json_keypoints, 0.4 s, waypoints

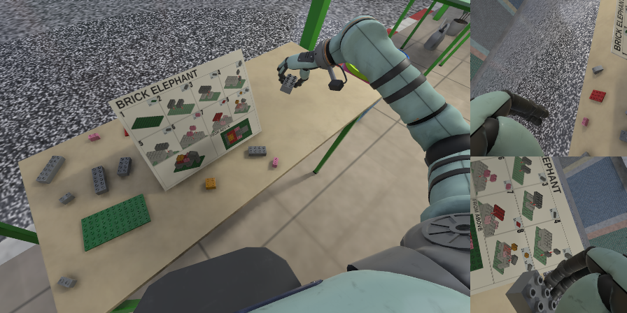R 550 -330 246, 30 -10 -95, 64 75 13, 26, tips 13 19 104, 17 57 105, 3 58 105. L 449 380 408, 0 0 -100, -95 30 1, 81, tips 13 10 103, 18 -89 104, 3 -90 105. Base. Camera 115 -22 604, 53 -19 -83, -29 -96 3
{"right": {"points": [513.7, -318.4, 360.0, 534.8, -347.2, 243.2, 564.3, -312.8, 249.0], "thumb": [13.0, 19.4, 104.2], "index": [17.3, 57.5, 105.3], "middle": [2.8, 57.8, 104.8]}, "left": {"points": [449.5, 379.9, 528.2, 400.9, 395.4, 408.5, 496.9, 365.4, 407.9], "thumb": [12.8, 10.4, 103.3], "index": [17.8, -89.0, 104.3], "middle": [3.4, -89.5, 105.3]}, "base": [0.0, 0.0, 0.000]}

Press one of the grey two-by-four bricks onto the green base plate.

{"right": {"points": [495.8, -215.5, 452.7, 519.7, -231.3, 335.1, 544.0, -212.9, 341.7], "thumb": [15.6, 45.9, 94.9], "index": [16.9, 40.2, 99.4], "middle": [3.4, 48.8, 101.7]}, "left": {"points": [449.4, 380.1, 528.1, 400.8, 395.6, 408.4, 496.8, 365.5, 407.9]}, "base": [0.1, -0.1, 0.000]}
